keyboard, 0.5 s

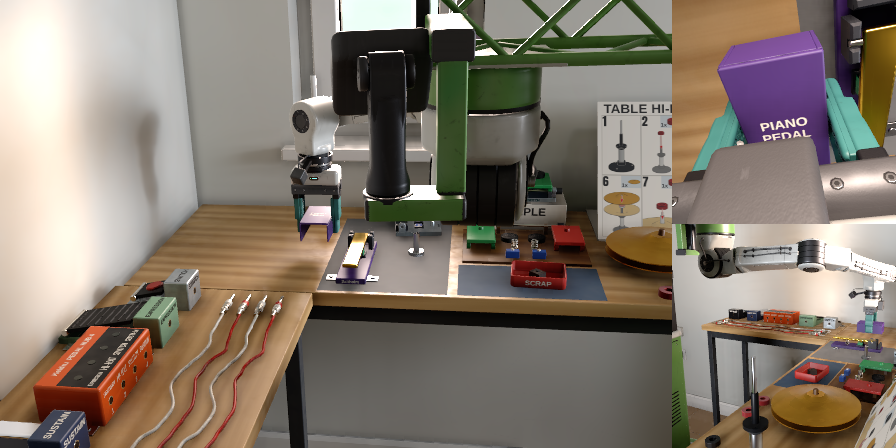R -56 564 1501, 0 100 0, 99 0 -16, 62. Base. Camera 633, -1 35 94, 100 4 0

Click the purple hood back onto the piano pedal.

> d76 f3 x13
